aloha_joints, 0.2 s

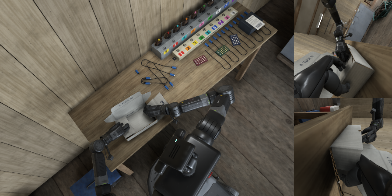R joints 5 62 -38 128 -2 -33 -8, 422 -230 26, 76 -26 -60, 35 94 4, 0, tips 12 39 123, 22 51 125, 7 51 124, -10 43 56, -22 41 51. L joints 48 26 -52 87 103 -62 -91, 457 -22 68, 24 -51 -82, 48 80 -36, 47, tips 14 -16 124, 24 -79 125, 7 -77 125, -10 -40 66, -22 -39 59. Torso joints 283. Base. Camera 6 135 1484, 29 -26 -92, -81 -59 -9
[0.840, 0.457, -0.900, 1.521, 1.802, -1.090, -1.590, 0.49, 0.014, -0.016, 0.124, 0.024, -0.079, 0.125, 0.007, -0.077, 0.125, -0.010, -0.040, 0.066, -0.022, -0.039, 0.059, 0.095, 1.074, -0.668, 2.234, -0.037, -0.584, -0.132, 0.00, 0.012, 0.039, 0.123, 0.022, 0.051, 0.125, 0.007, 0.051, 0.124, -0.010, 0.043, 0.056, -0.022, 0.041, 0.051, 0.283, 0.000, 0.000, 0.000]

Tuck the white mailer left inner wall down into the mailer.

[0.918, 0.460, -1.004, 1.600, 1.587, -1.042, -1.342, 0.31, 0.015, -0.023, 0.124, 0.024, -0.076, 0.125, 0.006, -0.074, 0.125, -0.010, -0.040, 0.065, -0.022, -0.040, 0.059, 0.071, 1.053, -0.667, 2.209, -0.077, -0.574, -0.128, 0.01, 0.021, 0.077, 0.102, 0.018, 0.031, 0.115, 0.004, 0.035, 0.114, -0.010, 0.042, 0.057, -0.021, 0.041, 0.052, 0.282, 0.000, 0.000, 0.000]
